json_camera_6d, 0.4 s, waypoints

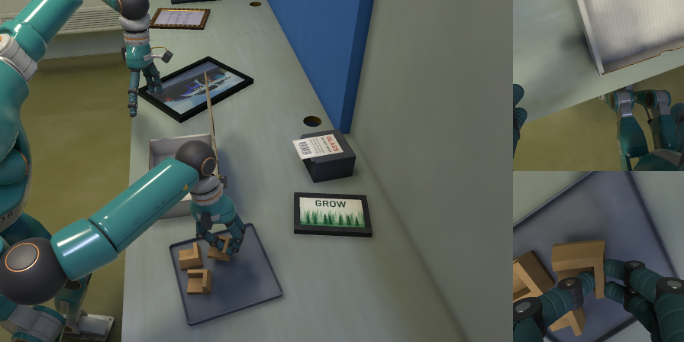R -67 156 892, 17 74 65, 97 -1 -24, 5, tips 0 -11 145, 12 11 146, -12 11 146. L -290 -187 1096, -3 83 55, -17 54 -82, 126, tips 0 75 145, 12 -74 147, -12 -74 147. Base. Camera 787, -1 -73 -69
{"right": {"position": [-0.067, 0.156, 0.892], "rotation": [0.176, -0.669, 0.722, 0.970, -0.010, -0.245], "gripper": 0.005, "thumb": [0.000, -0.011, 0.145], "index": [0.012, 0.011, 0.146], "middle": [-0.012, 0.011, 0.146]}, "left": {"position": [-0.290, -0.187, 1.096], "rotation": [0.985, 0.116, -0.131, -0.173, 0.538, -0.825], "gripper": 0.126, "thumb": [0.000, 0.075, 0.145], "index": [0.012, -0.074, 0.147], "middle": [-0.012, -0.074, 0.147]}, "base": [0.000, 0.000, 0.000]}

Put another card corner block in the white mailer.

{"right": {"position": [-0.113, 0.096, 0.875], "rotation": [0.094, -0.678, 0.729, 0.980, -0.067, -0.189], "gripper": 0.000, "thumb": [0.000, -0.003, 0.141], "index": [0.012, 0.006, 0.144], "middle": [-0.012, 0.005, 0.144]}, "left": {"position": [-0.290, -0.187, 1.096], "rotation": [0.985, 0.116, -0.131, -0.173, 0.538, -0.825], "gripper": 0.126, "thumb": [0.000, 0.075, 0.145], "index": [0.012, -0.074, 0.147], "middle": [-0.012, -0.074, 0.147]}, "base": [0.000, 0.000, 0.000]}
